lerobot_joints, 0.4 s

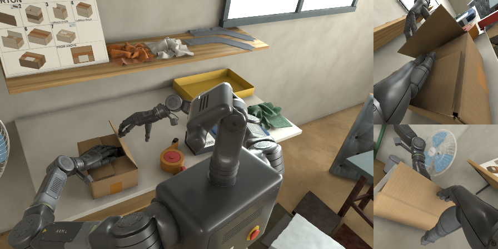R joints 65 42 -64 81 107 -48 -47, 564 -117 950, 14 33 -93, 37 86 36, 96, tips 15 -12 123, 21 107 123, 4 106 126, -13 107 121, -28 104 102. L joints 58 32 -69 73 111 -40 -60, 557 48 854, 13 -36 -92, -30 87 -38, 29, tips 56 -104 74, 27 -143 97, 4 -153 102, -18 -142 100, -40 -124 84. Torso joints 309. Base. Camera -310 439 1805, 57 -56 -60, -64 -76 10
{"right_j1.pos": 64.6, "right_j2.pos": 41.9, "right_j3.pos": -63.6, "right_j4.pos": 81.4, "right_j5.pos": 107.4, "right_j6.pos": -47.6, "right_j7.pos": -46.9, "right_grip.pos": 100, "right_thumb_x.pos": 15.0, "right_thumb_y.pos": -12.1, "right_thumb_z.pos": 123.0, "right_index_x.pos": 20.8, "right_index_y.pos": 107.2, "right_index_z.pos": 123.5, "right_middle_x.pos": 4.2, "right_middle_y.pos": 106.0, "right_middle_z.pos": 125.5, "right_ring_x.pos": -12.6, "right_ring_y.pos": 106.6, "right_ring_z.pos": 121.2, "right_little_x.pos": -28.2, "right_little_y.pos": 104.5, "right_little_z.pos": 102.1, "left_j1.pos": 58.2, "left_j2.pos": 31.9, "left_j3.pos": -68.8, "left_j4.pos": 72.6, "left_j5.pos": 111.2, "left_j6.pos": -39.7, "left_j7.pos": -60.1, "left_grip.pos": 31, "left_thumb_x.pos": 55.6, "left_thumb_y.pos": -104.0, "left_thumb_z.pos": 74.0, "left_index_x.pos": 26.6, "left_index_y.pos": -143.2, "left_index_z.pos": 96.6, "left_middle_x.pos": 4.2, "left_middle_y.pos": -153.5, "left_middle_z.pos": 102.0, "left_ring_x.pos": -17.5, "left_ring_y.pos": -142.2, "left_ring_z.pos": 99.8, "left_little_x.pos": -40.1, "left_little_y.pos": -123.6, "left_little_z.pos": 84.4, "t1.pos": 309.2, "forward.pos": 0.0, "left.pos": 0.0, "turn_left.pos": 0.0}

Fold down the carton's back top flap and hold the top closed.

{"right_j1.pos": 64.8, "right_j2.pos": 41.5, "right_j3.pos": -64.2, "right_j4.pos": 81.1, "right_j5.pos": 106.7, "right_j6.pos": -47.6, "right_j7.pos": -46.5, "right_grip.pos": 100, "right_thumb_x.pos": 15.3, "right_thumb_y.pos": -11.5, "right_thumb_z.pos": 123.2, "right_index_x.pos": 21.9, "right_index_y.pos": 109.6, "right_index_z.pos": 123.0, "right_middle_x.pos": 4.2, "right_middle_y.pos": 106.3, "right_middle_z.pos": 125.0, "right_ring_x.pos": -12.6, "right_ring_y.pos": 106.6, "right_ring_z.pos": 121.1, "right_little_x.pos": -28.1, "right_little_y.pos": 104.8, "right_little_z.pos": 102.5, "left_j1.pos": 58.4, "left_j2.pos": 31.8, "left_j3.pos": -69.1, "left_j4.pos": 72.4, "left_j5.pos": 111.0, "left_j6.pos": -39.9, "left_j7.pos": -59.8, "left_grip.pos": 31, "left_thumb_x.pos": 56.0, "left_thumb_y.pos": -104.4, "left_thumb_z.pos": 74.6, "left_index_x.pos": 26.5, "left_index_y.pos": -142.9, "left_index_z.pos": 97.4, "left_middle_x.pos": 4.3, "left_middle_y.pos": -153.4, "left_middle_z.pos": 102.1, "left_ring_x.pos": -17.2, "left_ring_y.pos": -143.5, "left_ring_z.pos": 99.5, "left_little_x.pos": -39.9, "left_little_y.pos": -122.9, "left_little_z.pos": 85.2, "t1.pos": 309.0, "forward.pos": 0.0, "left.pos": 0.1, "turn_left.pos": 0.0}
